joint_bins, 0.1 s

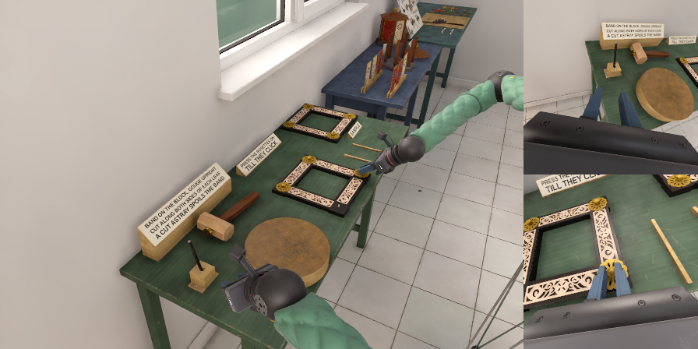R joints 68 64 -93 130 -161 70 86, 692 -277 824, 74 -5 -67, -6 -100 1, 15. L joints 36 89 -42 116 -94 33 2, 728 528 994, 71 -34 -61, -43 -90 0, 30. Torso joints 627. Base. Camera 375 1005 1688, 42 -71 -57, -86 -50 -1

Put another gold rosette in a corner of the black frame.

127 128 128 128 127 128 128 0 128 128 128 128 128 128 128 69 128 128 128 128
